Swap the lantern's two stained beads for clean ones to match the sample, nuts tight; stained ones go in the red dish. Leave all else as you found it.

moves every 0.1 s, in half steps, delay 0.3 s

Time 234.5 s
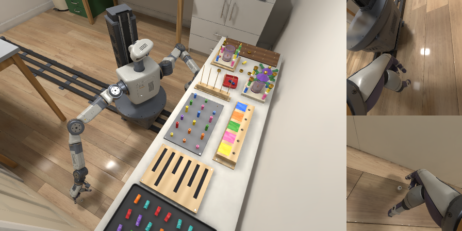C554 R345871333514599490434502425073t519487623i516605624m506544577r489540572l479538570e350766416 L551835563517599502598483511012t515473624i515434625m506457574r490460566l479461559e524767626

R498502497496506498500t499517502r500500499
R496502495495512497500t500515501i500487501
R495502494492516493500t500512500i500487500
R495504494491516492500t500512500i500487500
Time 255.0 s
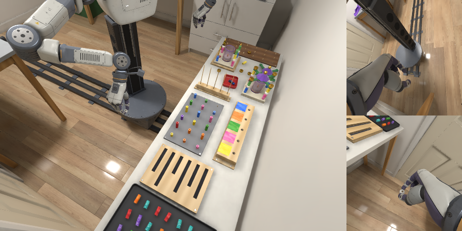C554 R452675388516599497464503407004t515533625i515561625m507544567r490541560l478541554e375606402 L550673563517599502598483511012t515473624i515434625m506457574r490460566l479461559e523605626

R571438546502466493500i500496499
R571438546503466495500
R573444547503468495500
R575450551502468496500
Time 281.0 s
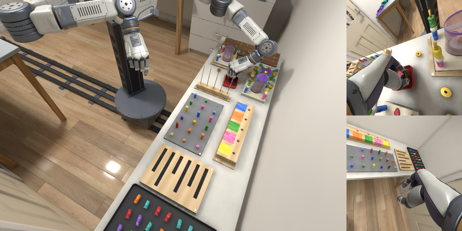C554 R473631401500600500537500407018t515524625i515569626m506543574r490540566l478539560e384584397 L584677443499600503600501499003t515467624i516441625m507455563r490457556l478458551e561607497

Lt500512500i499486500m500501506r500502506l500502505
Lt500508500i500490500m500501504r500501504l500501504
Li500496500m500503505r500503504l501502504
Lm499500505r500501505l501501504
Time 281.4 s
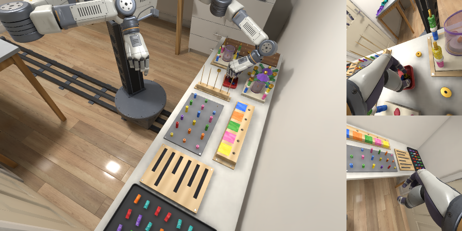C554 R473631401500600500537500407018t515524625i515569626m506543574r490540566l478539560e384584397 L584677443499600503600501499017t515476624i515431626m507455565r490458558l478459552e561607497

Lm499500506l501501504
L500498500i500501500r500499503
L500494500m500500502r500500502
L500488500l500500501
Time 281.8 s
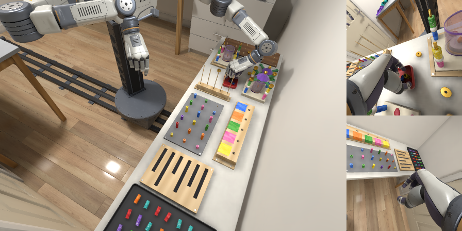C554 R473631401500600500537500407018t515524625i515569626m506543574r490540566l478539560e384584397 L584677443499600503600501499022t515479624i515426626m506457572r490460564l479461558e561607497

L500478500
L501468502
L504462505500498500500
L515462519500490500500
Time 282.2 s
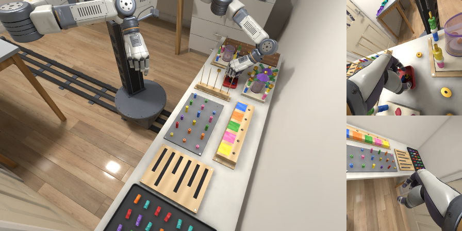C554 R473631401500600500537500407018t515524625i515569626m506543574r490540566l478539560e384584397 L584674443499600503600501499022t515479624i515427626m506457574r490460566l479461559e563605498

L527466537498480501500e546468566
L544474557497470500500e552468586
L556486575497460500500e551478605
L564498585497456500500e542488609
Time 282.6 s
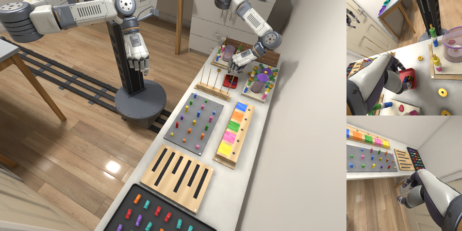C554 R473631401501600500537500407018t515524625i515569626m506543574r490540566l478539560e384584397 L587666446499600502600501506022t515479624i515427626m506457574r490460566l479461560e569599507

L568508587497454500500
L565520584499454498500
L562532579500456500500
L550538565500464500500
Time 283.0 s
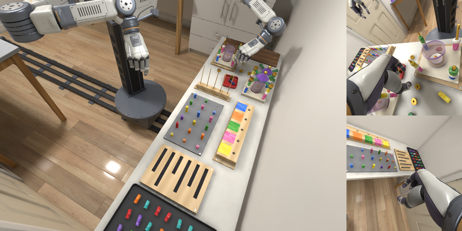C554 R473631401501600500537500407018t515524625i515569626m506543574r490540566l478539560e384584397 L602666465499600500592500539022t515479624i515427626m506457574r490460566l479461560e578596529

L537542547499474498500
L522534528499486498500e501508517
L510520513500494500500
hold
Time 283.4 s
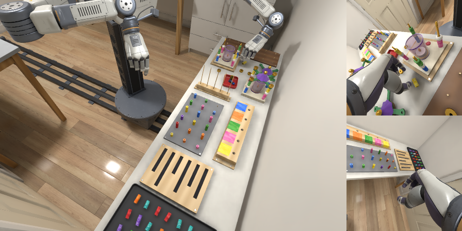C554 R473631401501600500537500407018t515524625i515569626m506543574r490540566l478539560e384584397 L610673477500600500581500559022t515479624i515427626m506457574r490460566l479461560e579599543

L500502500
hold
hold
L500508500
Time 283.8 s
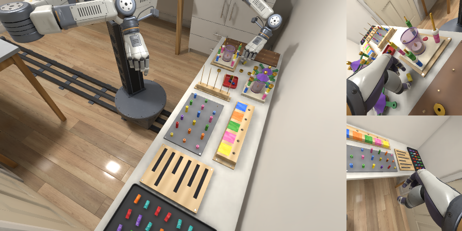C554 R473631401501600500537500407018t515524625i515569626m506543574r490540566l478539560e384584397 L612675479500600500579500561022t515479624i515427626m506457574r490460566l479461560e579600543

L500514500
L500516500500498500500
L500516497
L499514498
L500510500
L500506500
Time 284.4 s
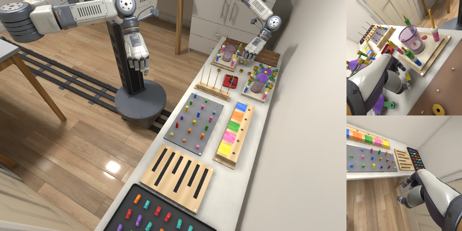C554 R473631401500600500537500407018t515524625i515569626m506543574r490540566l478539560e384584397 L612678479500600500579500561022t515479624i515427626m506457574r490460566l479461560e579602542

hold
hold
hold
Lt500491500i500506499
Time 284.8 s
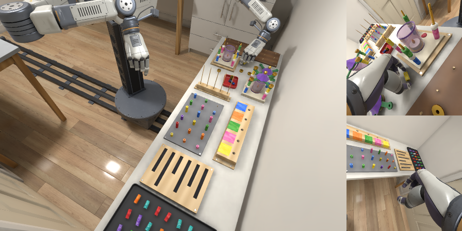C554 R473631401500600500537500407018t515524625i515569626m506543574r490540566l478539560e384584397 L612680478500600500579500562022t515479624i515427626m506457574r490460566l479461560e579602541

hold
Lt500496500i500506500
Lt500497500i500504500
Lt500498500i500502500
Lt501493498i501505498m500500498r500500498l500499498
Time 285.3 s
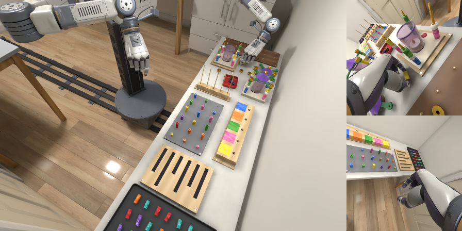C554 R473631401500600500537500407018t515524625i515569626m506543574r490540566l478539560e384584397 L612680478500600500579500561013t515472624i515432625m506457574r490460566l479461560e579602541

L500498500t501492498i501506498m500500497r500500497l501500497
L500494500t501491498i501508498m500500497l501500497
L500486500m500500497r500500497l501499497
L500476500499500498500m500500497r500500497l501500497
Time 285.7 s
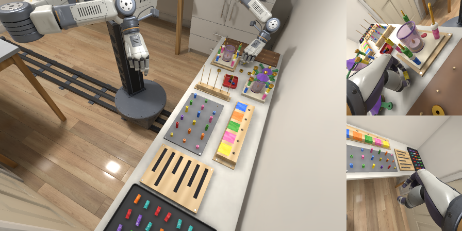C554 R473631401500600500537500407018t515524625i515569626m506543574r490540566l478539560e384584397 L612680478500600500579500562010t515471624i516433625m506457572r491460564l479461557e579602541

L504470499498494497500m500500497l500500498
L509470495493484495500t500493498m500500497r500500497l500500498
L517478489490468490500
L525492483484450482500m500500497r499499497l500499498e500480566
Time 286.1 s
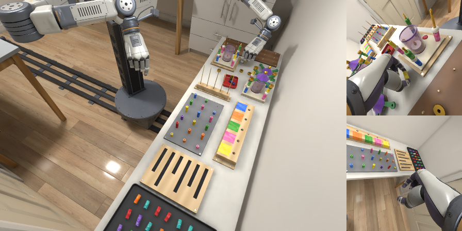C554 R473631401500600500537500407018t515524625i515569626m506543574r490540566l478539560e384584397 L612675478501600499578500563010t515470624i515433625m506457568r491460561l479461554e579600544

L530508479483442478500
L527520479486446478500
L519526482488458481500m500499498r500499499l500499499
L511528489491474489500
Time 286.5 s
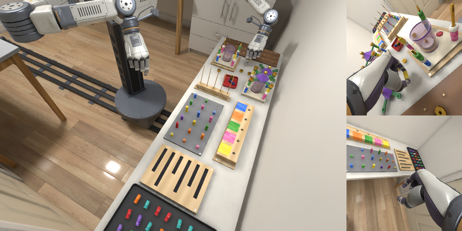C554 R473631401501600500537500407018t515524625i515569626m506543574r490540566l478539560e384584397 L617673475513599492555499584010t515470624i515433625m506457565r490460558l479460552e579596556

L505524496496488495500
L502518499m500499499r500499499
L500512500
L500508500
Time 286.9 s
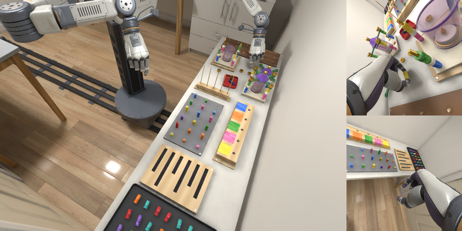C554 R473631401500600500537500407018t515524625i515569626m506543574r490540566l478539560e384584397 L620678472524597491536500593011t515470624i515433625m506456563r490459557l478459552e579598559

hold
hold
hold
hold
Lt501496499i501504499
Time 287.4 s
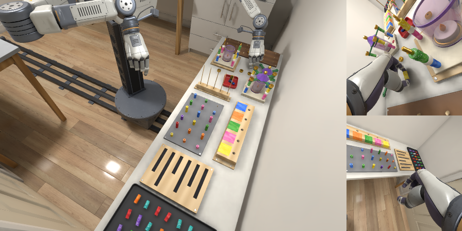C554 R473631401501600500537500407018t515524625i515569626m506543574r490540566l478539560e384584397 L620680472524597491536500593011t515470624i515433625m506455563r490458556l478459551e579598559

Lt501500500i501500500
Lt500502500i500498500
Lt500504500i500496500
Lt500504500i500495500
Li500496500
Lt500503500
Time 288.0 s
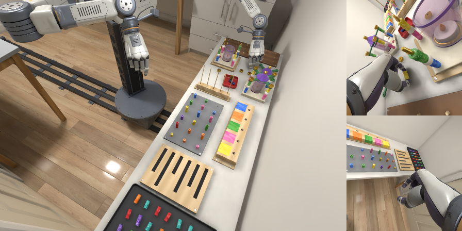C554 R473631401501600500537500407018t515524625i515569626m506543574r490540566l478539560e384584397 L620680472524597491536500593013t515472624i516432625m506455563r490458556l478459551e579598559

Lt500503500i499498500
L502500499
L502496499
L500486500i500499501
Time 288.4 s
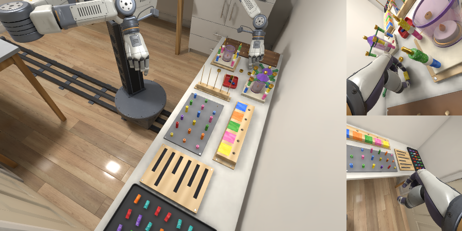C554 R473631401501600500537500407018t515524625i515569626m506543574r490540566l478539560e384584397 L620680472524597491536500593019t514475624i515428625m506455563r490458556l478459551e579598559

L500476500t500502501i500501501m500501504r500501502l500501502
L500468500499494498500m500501506r500501506l500501503
L500468500499486496500i500501500m500500506r500501506
L499476498498478494500t501501500m500500506r500501503l501501505e501472514
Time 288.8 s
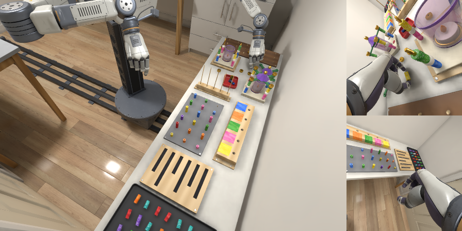C554 R473631401500600500537500407018t515524625i515569626m506543574r490540566l478539560e384584397 L621678472524597491536500593021t514477624i515427625m506455563r490458557l478459552e579597560

L499488498499472493500m500500502r500500502e500468510
L499496498499468493500m500500502r500500502l500501504e501468504
L499500498498468491500m500500502r500500502l500500502
L496502498498468491500r500500502
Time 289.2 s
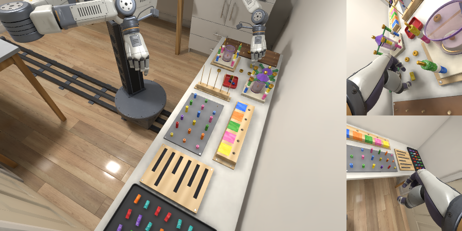C554 R473631401500600500537500407018t515524625i515569626m506543574r490540566l478539560e384584397 L621673472529596494522500598022t515479624i515428625m506456571r490460562l479460557e579592563

L496502498499468493500m500500502r500500502e501478489
L498500497501470494500m500500502
L500502497501470494500e501518502
L500502497501468492500
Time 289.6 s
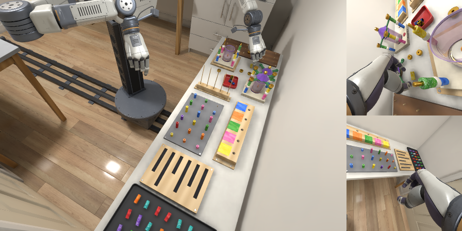C554 R473631401500600500537500407018t515524625i515569626m506543574r490540566l478539560e384584397 L620673472535594501499500600022t515479624i515428625m506456572r490460565l479460559e579585561

Re500498500 L502504499501468492500e501532502
L502504496501462489500
L502508496506442485500
L501508492508422481500
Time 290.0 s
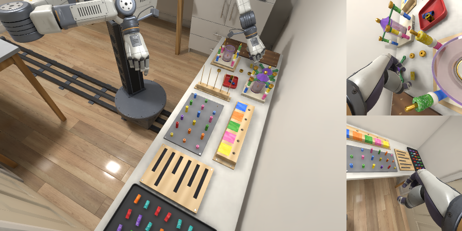C554 R473631401500600500537500407018t515524625i515569626m506543574r490540566l478539560e384584397 L620673472539592510477499597022t515479624i515428625m506456574r490460566l479460559e579590562

L503508488512412480500
L504510489515412483500
L503510490516424488500e488520377
L501510494515438490500
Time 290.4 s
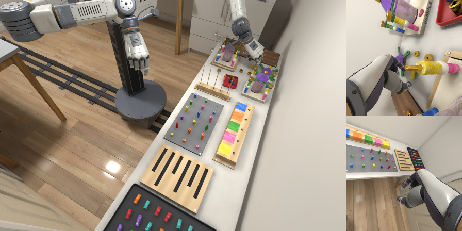C554 R473631401500600500537500407018t515524625i515569626m506543574r490540566l478539560e384584397 L621674472538586534433500574022t515479624i515428625m506456574r490460566l479460559e580595548

L500504497511462494500
L500504500506480498500
hold
hold
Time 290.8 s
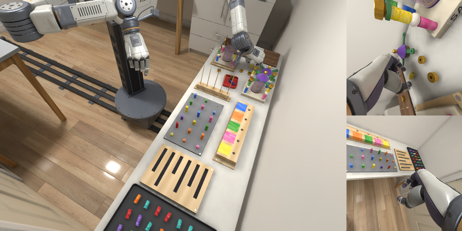C554 R473631401500600500537500407018t515524625i515569626m506543574r490540566l478539560e384584397 L621676471524579556408500538022t515479624i515428625m506456574r490460566l479460559e577600528

hold
Lt500499500i500502500
L499504498t500495500i500505500
L502510499
L502516499500502500500
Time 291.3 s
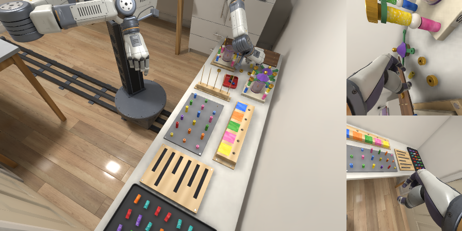C554 R473631401500600500537500407018t515524625i515569626m506543574r490540566l478539560e384584397 L621676471522579557406500535022t515479624i515428625m506456574r490460566l479460559e577600527

L502518499t500493498i501508498m500500498r500500498l500500499
L499514498t500498499i500503499m500501500r499500500l500501500
L499510498t500501500i500499500m500500501r500500501
L500506500t500503501
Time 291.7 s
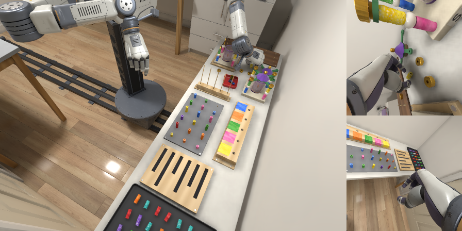C554 R473631401500600500537500407018t515524625i515569626m506543574r490540566l478539560e384584397 L621679471522579557407500536013t515473624i515434625m506456573r490460565l479460559e577602526

hold
hold
Lt500496499i500505499m500500498r500500498l501499499
Li500504499m500500497r500500497l501499498
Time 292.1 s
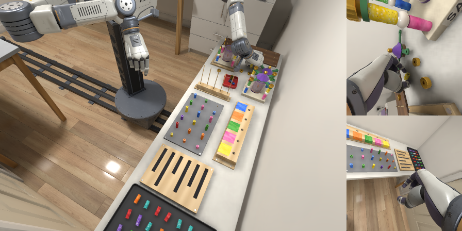C554 R473631401501600500537500407018t515524625i515569626m506543574r490540566l478539560e384584397 L621680471522579557407500536013t515473624i515433625m506456574r490460566l478461559e576602526

L500502500m500500497l501500497
Lm500500497r500500497l500500498
L500498500m500500497l500500498
L500494500m500500497r500499498
L500486500r500499498l500499499
L500474500t500499500i500501500l500499499
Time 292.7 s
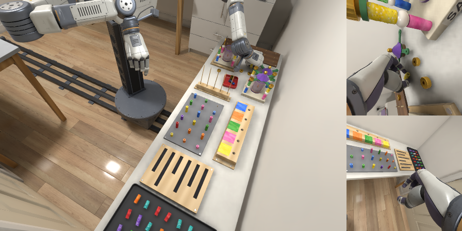C554 R473631401501600500537500407018t515524625i515569626m506543574r490540566l478539560e384584397 L621680471522579557407500536008t515470623i515437624m507456570r490460563l479461556e576602526

L498462501498500501500t500499501i500500501m499500506r500501505l500501504
L497452502i500505501l500501505e507468515
L493440508492502503500t500498501i500501501m500500505
L487428513485504507500t500497500i500504500
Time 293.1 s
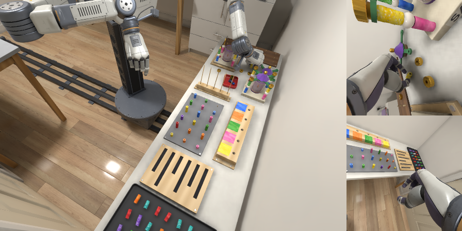C554 R473631401500600500537500407018t515524625i515569626m506543574r490540566l478539560e384584397 L621677471522579557407500536007t515469623i516437624m507456568r491459561l479460555e577600527

L479426522476504511500t500496500i500503500
L482450516481504508500t501500500i500501500
Lt501496499i501504499m500500499r499500499l500500499
Lt500501500i500501500m499500500r499500500l501500500
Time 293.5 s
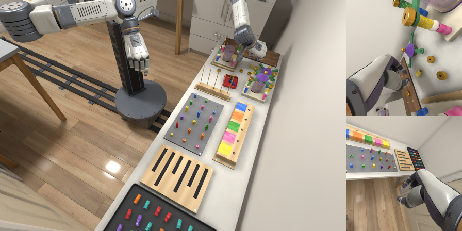C554 R473631401501600500537500407018t515524625i515569626m506543574r490540566l478539560e384583397 L619664473521584550408500538003t515467624i516440625m506456574r491460566l479461560e580592539

Lt500496499i501504499m500500499r500500499l500500499
Lt500493498i501507497m500500497r500500497l500500497
Lt500492498i501508497l501500497
L500504500502500499500
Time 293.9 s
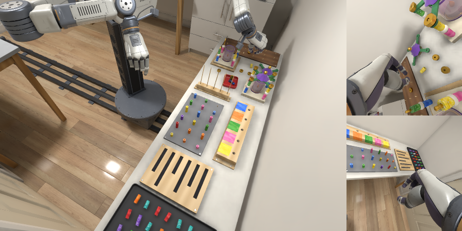C554 R473631401501600500537500407018t515524625i515569626m506543574r490540566l478539560e384583397 L617659474519587544408500539000t516465624i516443625m506456574r490460566l479461559e580591542

L503520495508498497500t500502500i500497500m500501500r500500501l501500501
L508540491515498493500t500509502i499489502m500500502r500500502l500500502
L512558486525496490500t500513502i498485502r500500502
L513566485530496489500m500500502r500500502l500500502
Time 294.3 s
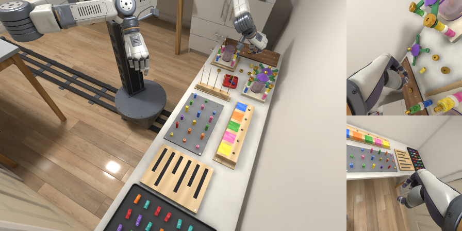C554 R473631402501600500537500407018t515524625i515569626m506543574r490540566l478539560e384583397 L617660474520587545408500539000t515460623i517448623m506456571r490460563l479461557e580592540

L512558486527496489500m500500502
L508544491518498491500
L505524496511498494500
L502510499
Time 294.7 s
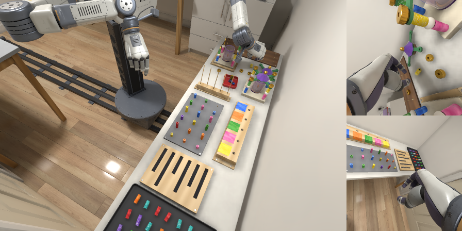C554 R473631401500600500537500407018t515524625i515569626m506543574r490540566l478539560e384583397 L620671472523576561407499537012t515472624i515434625m506457573r490460566l479461559e577599525

hold
L500502500
hold
hold
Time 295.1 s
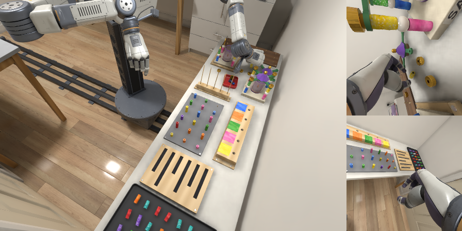C554 R473631401500600500537500407018t515524625i515569626m506543574r490540566l478539560e384583397 L621676471525571566406500535013t515473625i515433625m506456574r490460566l479461560e575602521

L500506500
L500512500
L500516500500502500500e498502494
L502516499
L499514498
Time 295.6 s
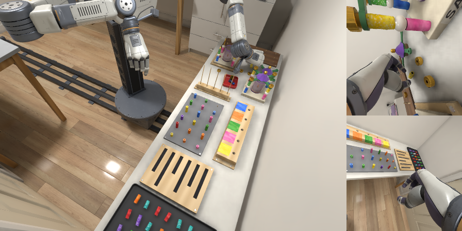C554 R473631401500600500537500407018t515524625i515569626m506543574r490540566l478539560e384583397 L621677471525571566406500535013t515473625i515433625m506456574r490460566l479461560e575603521

L499512498
L500506500
hold
hold
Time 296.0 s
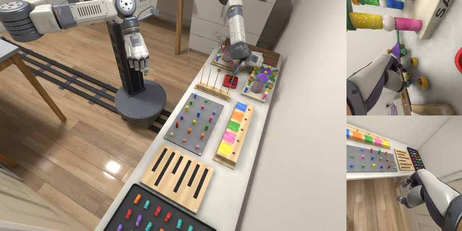C554 R473631401500600500537500407018t515524625i515569626m506543574r490540566l478539560e384583397 L621680471526571566407500536014t515473625i515433625m506456574r490460566l479461560e574604520

hold
Lt500494500i500505500
Li501510500
Lt500494500i500505500
Lt501495500i501505500
Lt501497499
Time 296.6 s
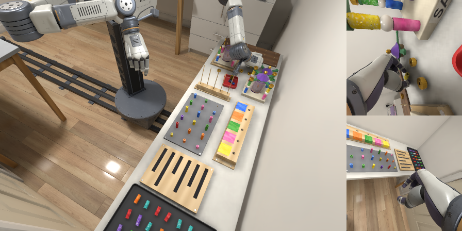C554 R473631401501600500537500407018t515524625i515569626m506543574r490540566l478539560e384583397 L621680471526571566407500536008t514470625i515437625m506456574r490460566l479461560e574604520

Lt501493498i501508498m500500498r500499498l500500499
Lt501490497i502512496m500500497r500500497l500500497
Lm500500497l501500497
Lt501492498i502509497m500500497r500500497
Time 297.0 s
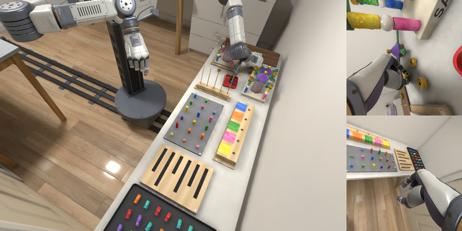C554 R473631401501600500537500407018t515524625i515569626m506543574r490540566l478539560e384583397 L621680471526571566407500536002t515465624i516440626m506456573r490460565l479461559e574604520

L500502500t501491497i502510497m500500497r500500497l501499498
Lm500500497l501500498
Lm500500497r500500497l500500498
Lm500500497l500500498
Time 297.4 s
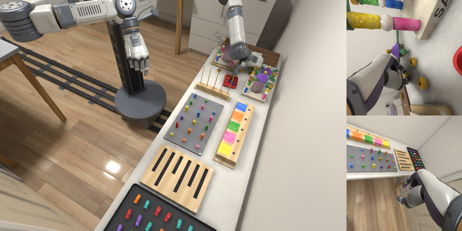C554 R473631401501600500537500407018t515524625i515569626m506543574r490540566l478539560e384583397 L621680471526571566407500536001t515465624i516441625m506456570r490460562l479461556e574604520

L500498500
L500492500m500500497r500499498l500499498
L500480500t501493498i501509497m500500497r500499498
L500468500t501496499i500505498m500499498
L498456501498500501500t501497500i500504499m500499500r499498500
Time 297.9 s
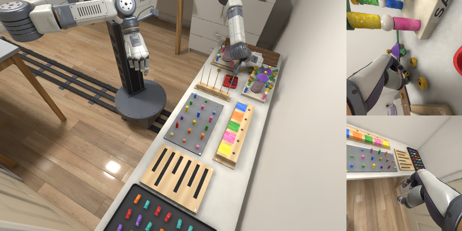C554 R473631401500600500537500407018t515524625i515569626m506543574r490540566l478539560e384583397 L621680471526571566407500536001t515465624i516441625m507456566r490460559l479460553e574603520

L495446504494500502500m500500502r499499501l500500501
L490434510488500504500t500496499m500501503r500499502l500500502
L482424516482500509500r500500502e519452564
L474422525470498513500t500495498e519452589
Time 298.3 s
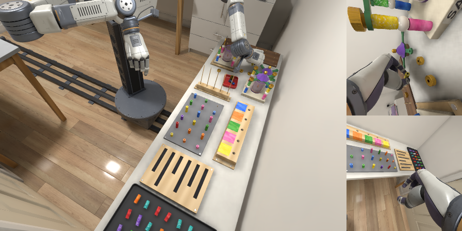C554 R473631401501600500537500407018t515524625i515569626m506543574r490540566l478539560e384583397 L620673471525572565407500536003t515466624i516441625m507455564r490459558l479459552e576599524

L466426534460498516500t501494498i501506498e517460609
L460436539454500519500i501507498m500499499r500500499l501500499
L455448543450500521500t501493498i501508497m500499498r500499498
L455460543450500521500t501492498i501509497l500499498
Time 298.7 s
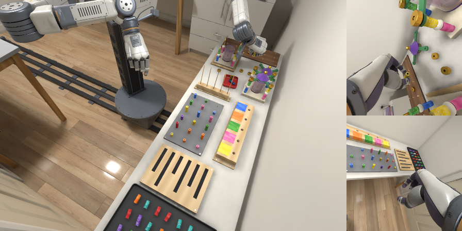C554 R473631401501600500537500407018t515524625i515569626m506543574r490540566l478539560e384583397 L616658475520583552407500536002t515466624i516441626m507456567r490458560l478459554e580590541

L456468544450498521500t501491497i502510497m500500498r500499498
L456474544449498522500m500500498r500499498l500499498
L456480544448500521500t501490497i501509497
L455484543448500521500i501509497
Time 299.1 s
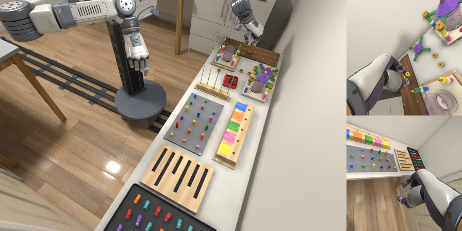C554 R473631401501600500537500407018t515524625i515569626m506543574r490540566l478539560e384583397 L606648482508598519407501536002t515466624i516442625m507455565r490458558l478459552e577589568

L453488544449500522500
L455492543449500522500
L455498543448500521500e418506602
Re500502500 L456502542448500521500e416510591
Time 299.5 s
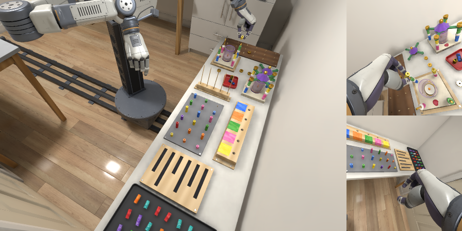C554 R473631401501600500537500407018t515524625i515569626m506543574r490540566l478539560e384583397 L596644490494598481407501536002t515465624i516442625m507455563r490457556l478458551e566590594

L460506539452500520500e419508576
L466512531461500515500
L474520523473500511500t501494498i501506498
L486522511485500507500t501497499i501503499m500500501r500501501l500501501
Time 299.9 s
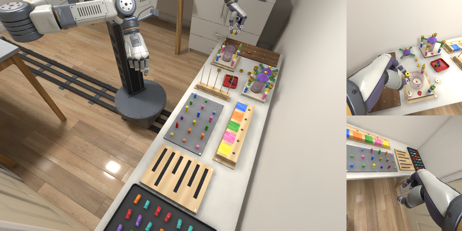C554 R473631401501600500537500407018t515524625i515569626m506543574r490540566l478539560e384583397 L586643497480583447406500535002t515465624i516442625m507455563r490457556l478458551e549591613

L495520504m500500502r500501502l500501502
L500514500498500501500m500501503r500501503l501501503
L502508499t500496499i500504499
hold
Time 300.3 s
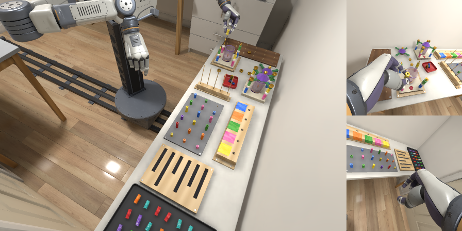C554 R473631401501600500537500407018t515524625i515569626m506543574r490540566l478539560e384583397 L581646501475571434406500535003t515466624i516441625m507455564r490458557l478459551e544592617

hold
L500500500
hold
hold
